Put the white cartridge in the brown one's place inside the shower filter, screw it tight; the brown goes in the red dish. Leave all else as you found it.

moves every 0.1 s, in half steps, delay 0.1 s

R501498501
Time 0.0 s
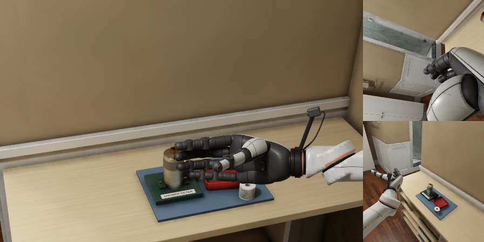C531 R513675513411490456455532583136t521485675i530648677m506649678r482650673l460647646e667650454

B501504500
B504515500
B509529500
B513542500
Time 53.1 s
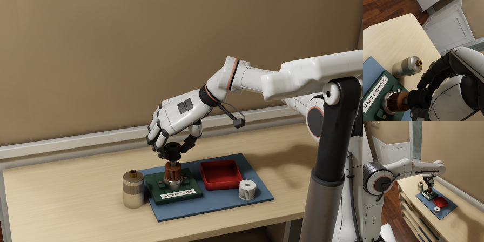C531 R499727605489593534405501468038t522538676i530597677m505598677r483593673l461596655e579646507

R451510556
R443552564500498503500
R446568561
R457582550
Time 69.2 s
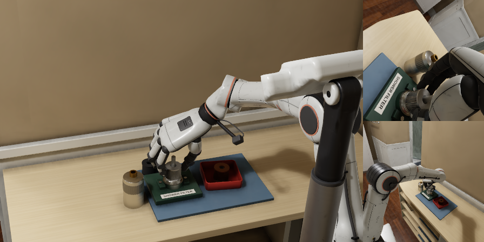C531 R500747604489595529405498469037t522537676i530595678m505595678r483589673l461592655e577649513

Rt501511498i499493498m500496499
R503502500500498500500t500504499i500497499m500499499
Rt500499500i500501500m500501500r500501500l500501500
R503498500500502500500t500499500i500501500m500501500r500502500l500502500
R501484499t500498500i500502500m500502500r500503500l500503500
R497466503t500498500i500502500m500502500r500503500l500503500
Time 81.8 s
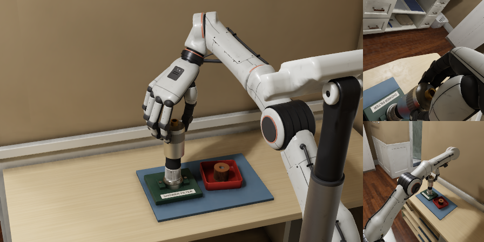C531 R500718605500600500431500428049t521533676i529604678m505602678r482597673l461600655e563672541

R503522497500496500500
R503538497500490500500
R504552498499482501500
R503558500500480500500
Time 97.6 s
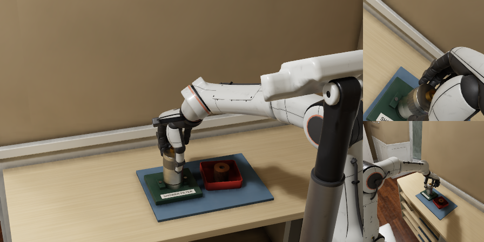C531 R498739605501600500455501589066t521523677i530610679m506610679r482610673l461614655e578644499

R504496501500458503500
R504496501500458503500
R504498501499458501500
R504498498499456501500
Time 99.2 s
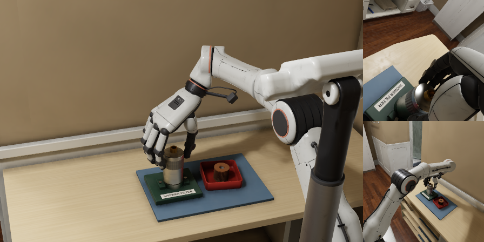C531 R500739605499600502426500433066t521523677i530610679m506610679r482610673l461614655e564669539

R503500500497460497500
hold
R503498497
hold
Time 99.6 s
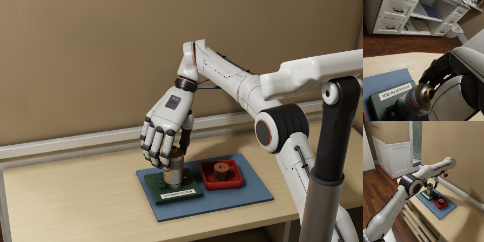C531 R500739605500600501445500417066t521523677i530610679m506610678r482610673l461614655e560676543

Rt500504500i500496500m500496500r500497500l500499500
R503498497499502499500t500506500i500494500m500494500r500494500l500493500
R504498498499504499500t500506500i500494500m500494500l500489500
R504498498500506500500t500505500i500493500m500494500r500494499l500496500
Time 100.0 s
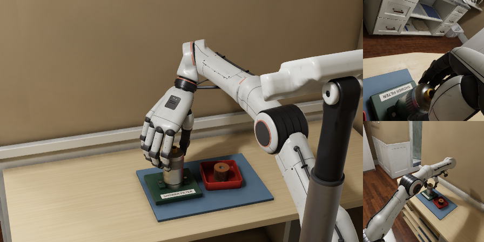C531 R500739605501600500444500417057t521527677i530605679m506605678r482606673l461609655e560676543

R503498497500512500500t500504500m500495500r500495499l500496500
R503498497500530500500t500501499i500498499m500499499r500494500l500496500
R501498499500548500500t502513497i499493498m500497498r500495500l500494500
R503498497501566501500t503525495i499487497m500494498
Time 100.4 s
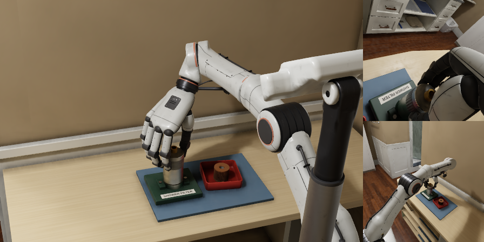C531 R500739605501600499431500428052t520529677i530602678m506603678r482599673l461602655e564670539

R503496497501578501500t503531492i499483496m500491497
R501496496504586501500t503531492i499482496
R498496496504588501500m500490497r500498500l500499500
R498496496504586501500t503527493i499483496m500491498
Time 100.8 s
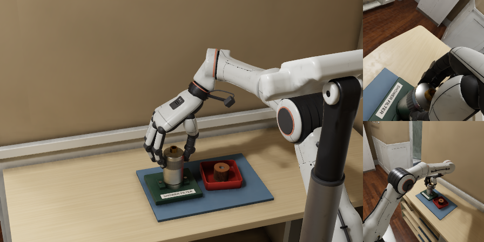C531 R500739605502600498402501478049t521532676i530602678m506602678r482597672l461599655e572655523

R500496497504578501500t503526494i500484497m500492498
R500496497504570501500t503524494i500485497
R500496497504564501500t502523495i499486497
R500496497504556498500t502522495m501493498
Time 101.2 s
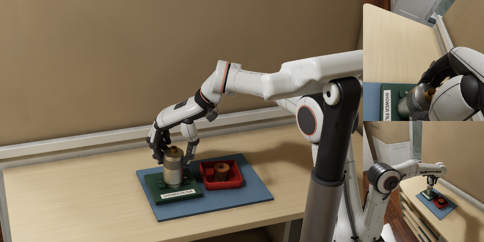C531 R499739605500600498406501535049t521531676i530602678m505602678r482595672l460599655e577647509

R500498497503550497500t502521496i499487498m501493499
R500498497501546499500t502520496
R500498497503546500500t502520496m500494499
R500498497503544497500t502518496i499488497
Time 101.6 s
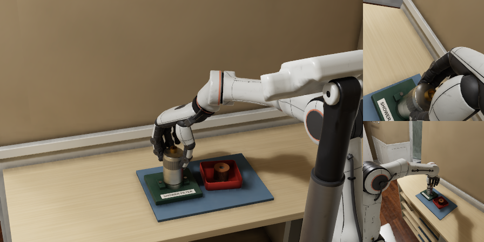C531 R499739605500600498426501567050t521531676i530602678m506602678r482595672l460598655e578645502

R500498497503542497500t502517497i499489498
R500498497501544499500t502515497i500490498m500495498
R500498497501542499500
R500498497500546497500
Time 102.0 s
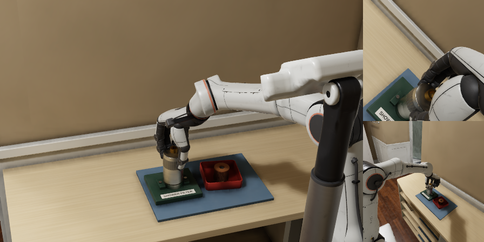C531 R499739605499600499452500588050t520531676i530602678m505602678r482595672l460598655e578644499

R501498499500550497500
R501498499500550497500t503517497i499489498m501494499
R501498499501554496500i499488498
R501498499501568496500
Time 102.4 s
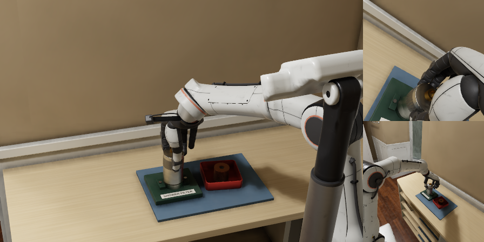C531 R499739605499600499487501599050t521531676i530602678m506602678r482595672l460598655e574645500

R500498500500586497500
R500498500500594497500
R501498499500594497500t502515497i499489498
R501498499500590497500
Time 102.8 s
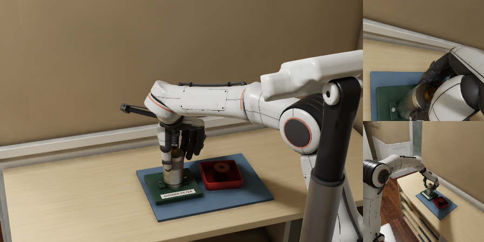C531 R499739605499600500549501587050t521531677i530602678m506602678r482595672l460598655e560652508

R503498500498586496500t501514497i499490498
R503498500498584496500
R503498497499578499500
R503498497499572499500t501515497
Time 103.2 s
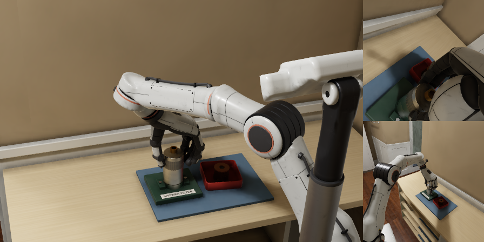C531 R499739606500600500591500541050t522531676i530602678m506602678r482595672l460598655e547665520

R503498497499556499500
R503498497499528499500
hold
hold
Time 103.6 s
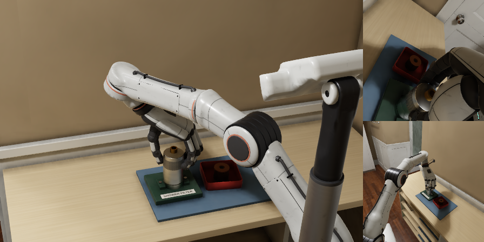C531 R499739606501600500600499509050t522531676i530602678m506602678r482595672l460598655e542673527

R503498497499500501500t500513498i499491499m500496499
Rt500505499i500497499m500498499
R503498497500496500500t500499500i500501500m500501500
R503498497500488500500t500499500i500501500m500501500r500502500l500502500
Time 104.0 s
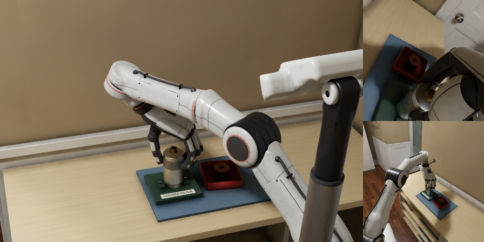C531 R499739606500600500600500509051t522530676i530603678m506602678r482595672l460598655e542673527

R503496497500464500500t500498500i500502500m500502500r500503500l500503500
R503498497500442500500t499498500i500502500m500503500r500503500l500503500
R501496496500430500500t499496500i500505500m500505500r500506500l500506500
R500496497500424503500t499494500i500505500m500506500r500512500l500512500
